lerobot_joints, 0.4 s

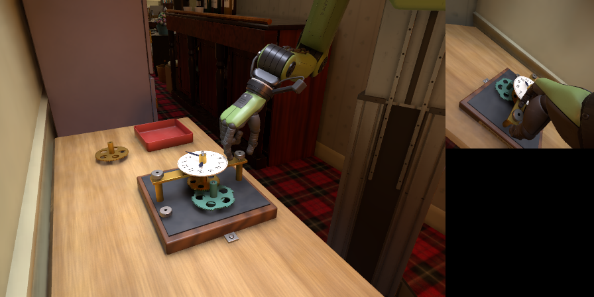R joints -22 19 126 -70 31, 361 -254 109, 0 0 -100, 95 -31 0, 26, tips 15 18 124, 15 74 125, 6 44 75, -10 40 66. Torso joints 818. Base. Camera 869 114 430, -69 -57 -44, -64 77 1
{"j1.pos": -21.7, "j2.pos": 19.4, "j3.pos": 125.6, "j4.pos": -70.0, "j5.pos": 31.1, "grip.pos": 27, "thumb_x.pos": 15.1, "thumb_y.pos": 18.1, "thumb_z.pos": 124.2, "index_x.pos": 15.4, "index_y.pos": 73.9, "index_z.pos": 125.3, "middle_x.pos": 6.2, "middle_y.pos": 43.6, "middle_z.pos": 74.6, "ring_x.pos": -9.9, "ring_y.pos": 40.0, "ring_z.pos": 66.3, "t1.pos": 818.2, "forward.pos": 0.0, "left.pos": 0.0, "turn_left.pos": 0.0}

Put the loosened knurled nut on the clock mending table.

{"j1.pos": -22.0, "j2.pos": 19.7, "j3.pos": 125.7, "j4.pos": -69.9, "j5.pos": 31.4, "grip.pos": 25, "thumb_x.pos": 15.2, "thumb_y.pos": 19.2, "thumb_z.pos": 124.1, "index_x.pos": 14.4, "index_y.pos": 74.8, "index_z.pos": 125.7, "middle_x.pos": 6.2, "middle_y.pos": 43.6, "middle_z.pos": 74.2, "ring_x.pos": -9.9, "ring_y.pos": 40.4, "ring_z.pos": 65.3, "t1.pos": 818.1, "forward.pos": 0.1, "left.pos": 0.0, "turn_left.pos": 0.0}
